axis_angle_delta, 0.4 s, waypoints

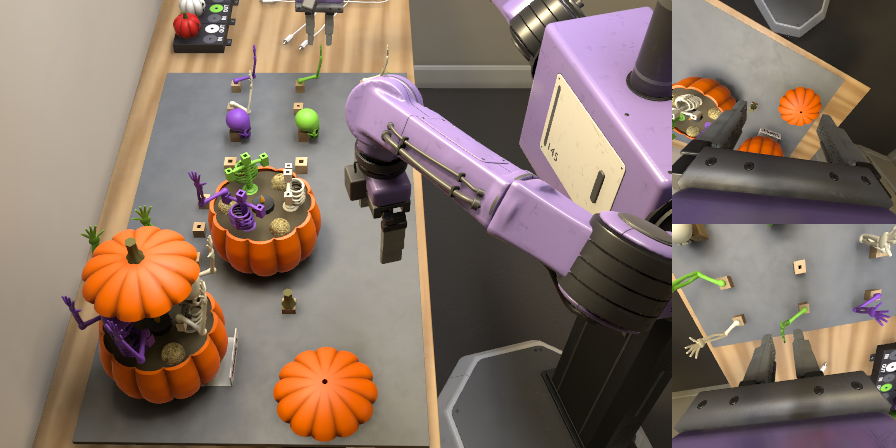R 360 -626 143, 3 1 -100, 96 -26 3, 26. L 424 16 292, 0 0 -100, 0 100 0, 94. Base. Camera 638 666 1100, -15 -63 -76, -97 25 -2

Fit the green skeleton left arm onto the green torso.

right position: 0.0 -0.2 -6.0
left position: 0.0 0.0 0.0
base: 0.0 0.0 0.0
